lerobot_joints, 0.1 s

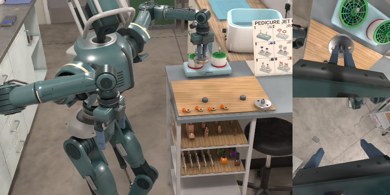R joints 14 111 10 120 -60 100 -148, 299 -376 291, 0 0 -100, 0 100 0, 110. L joints 75 111 -72 111 97 -92 -44, 262 539 157, 0 -1 -100, 71 70 -1, 16. Torso joints 429. Base. Camera 873 -1181 1040, -41 74 -53, 89 46 -4
{"right_j1.pos": 14.1, "right_j2.pos": 111.0, "right_j3.pos": 9.8, "right_j4.pos": 120.4, "right_j5.pos": -59.7, "right_j6.pos": 99.6, "right_j7.pos": -147.9, "right_grip.pos": 100, "left_j1.pos": 75.4, "left_j2.pos": 110.8, "left_j3.pos": -72.4, "left_j4.pos": 110.9, "left_j5.pos": 96.6, "left_j6.pos": -91.8, "left_j7.pos": -44.4, "left_grip.pos": 15, "t1.pos": 429.3, "forward.pos": 0.0, "left.pos": 0.0, "turn_left.pos": 0.0}

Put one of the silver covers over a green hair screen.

{"right_j1.pos": 14.0, "right_j2.pos": 111.3, "right_j3.pos": 10.0, "right_j4.pos": 120.2, "right_j5.pos": -59.4, "right_j6.pos": 99.7, "right_j7.pos": -148.0, "right_grip.pos": 100, "left_j1.pos": 78.0, "left_j2.pos": 113.1, "left_j3.pos": -69.1, "left_j4.pos": 107.6, "left_j5.pos": 97.5, "left_j6.pos": -97.8, "left_j7.pos": -58.9, "left_grip.pos": 11, "t1.pos": 427.6, "forward.pos": -0.1, "left.pos": 0.1, "turn_left.pos": 0.0}
